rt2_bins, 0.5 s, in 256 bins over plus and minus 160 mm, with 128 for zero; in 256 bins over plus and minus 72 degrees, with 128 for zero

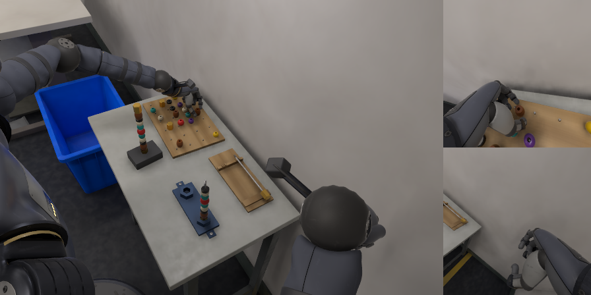R 478 -391 385, 0 0 -100, 100 0 0, 21, tips 16 22 106, 17 73 107, 6 44 74, -10 40 66, -22 39 59. L 720 329 32, 17 -33 -93, -89 -46 0, 20, tips 15 -23 124, 15 -71 125, 6 -44 74, -10 -40 67, -21 -39 60. Base. Camera 143 -465 895, 45 50 -74, 78 -62 6

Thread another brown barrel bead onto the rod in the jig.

0 128 128 128 128 128 128 199 128 128 128 128 128 128 128 128 128 128 128 128 128 128 128 128 128 128 128 128 128 238 128 123 128 128 133 128 128 128 128 128 128 128 128 128 128 128 128 128
